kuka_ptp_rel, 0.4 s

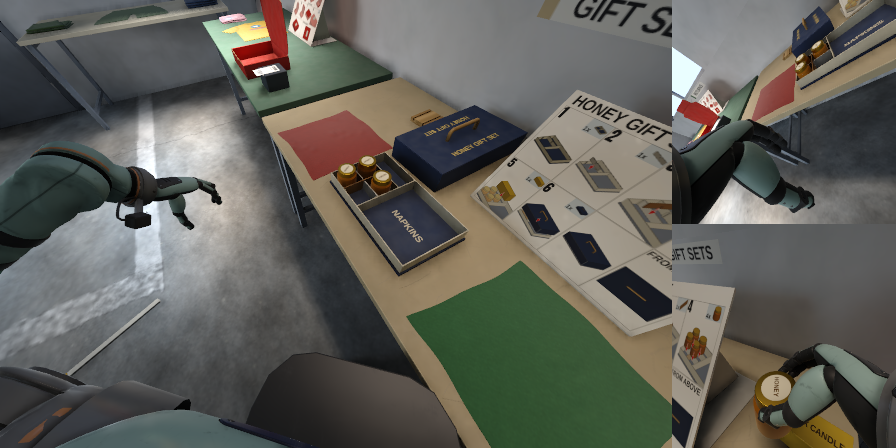R joints -42 68 52 90 125 -52 33, 337 -655 160, 47 48 -74, 71 -70 0, 45, tips 13 10 105, 18 67 105, 4 68 105. L joints -13 77 30 131 98 -79 40, 388 379 144, 0 0 -100, -97 25 0, 63, tips 13 -1 105, 17 -78 106, 4 -77 105. Torso joints 202. Base. Camera 160 17 512, 56 16 -81, 22 -97 -4

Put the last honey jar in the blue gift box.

R: PTP_REL {A1 -5.57, A2 -7.51, A3 4.42, A4 16.90, A5 1.79, A6 -3.91, A7 -1.20}
R: GRIP(30.0)
L: PTP_REL {A1 0.11, A2 0.06, A3 -0.18, A4 -0.05, A5 -0.07, A6 0.06, A7 0.02}
L: GRIP(63.6)
